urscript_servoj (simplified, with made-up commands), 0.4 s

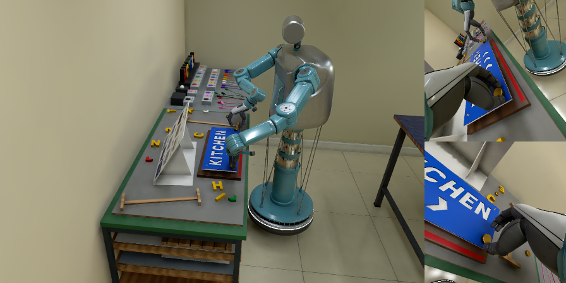R joints 69 -9 -94 95 32 -112 117, 377 87 921, 0 -1 -100, 94 -34 0, 41, tips 15 19 124, 23 74 125, 6 75 125. L joints 66 57 -72 42 121 -89 -115, 451 470 895, 1 -4 -100, 5 100 -4, 18, tips 17 -32 124, 24 -65 125, 5 -64 125. Torso joints 352. Base. Camera 686 1811 1820, -8 -86 -50, -100 8 2
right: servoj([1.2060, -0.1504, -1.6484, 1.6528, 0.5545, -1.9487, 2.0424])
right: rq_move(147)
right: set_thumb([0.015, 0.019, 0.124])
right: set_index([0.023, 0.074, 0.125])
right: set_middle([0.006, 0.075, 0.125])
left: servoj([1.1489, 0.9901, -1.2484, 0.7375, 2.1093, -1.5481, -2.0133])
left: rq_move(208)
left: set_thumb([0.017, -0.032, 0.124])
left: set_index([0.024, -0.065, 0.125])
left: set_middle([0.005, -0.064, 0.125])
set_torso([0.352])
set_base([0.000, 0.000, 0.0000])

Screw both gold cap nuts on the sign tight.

right: servoj([1.2058, -0.1483, -1.6481, 1.6544, 0.5547, -1.9477, 2.0424])
right: rq_move(146)
right: set_index([0.023, 0.075, 0.125])
left: servoj([1.1924, 0.9130, -1.2671, 0.6271, 2.0485, -1.6578, -2.1437])
left: rq_move(246)
left: set_thumb([0.017, -0.061, 0.111])
left: set_index([0.022, -0.051, 0.120])
left: set_middle([0.005, -0.051, 0.119])
set_base([0.000, 0.000, 0.0002])
